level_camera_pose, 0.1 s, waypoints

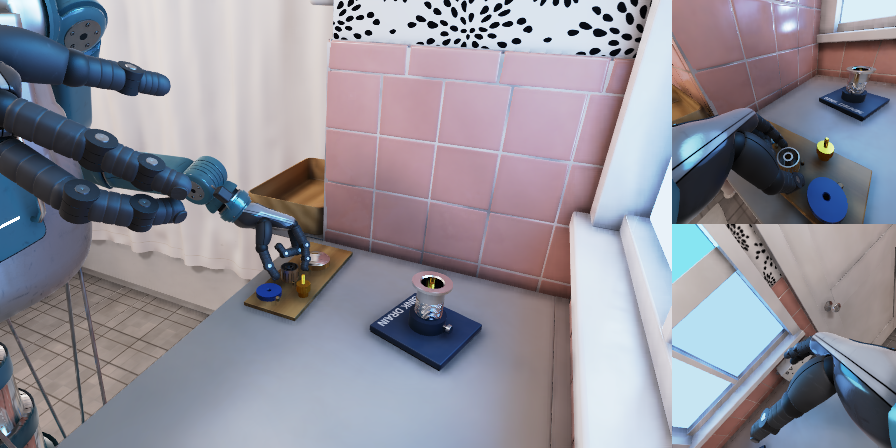R -108 74 282, 84 33 44, 32 34 -88, 96, tips 15 -12 123, 21 106 124, 4 106 125. L -72 439 726, 32 82 -48, -83 0 -56, 28, tips 15 -17 124, 16 -76 125, 6 -43 74. Base. Camera 469, 1 43 90, 100 -3 0
R473518320584533544532534412096t500500500i500500500m500500500 L482610431532582452417500444028t500500500i500500500m500500500 B500500500

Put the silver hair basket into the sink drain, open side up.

L482609431532582452417500444026t500497500i499502500 B501499500
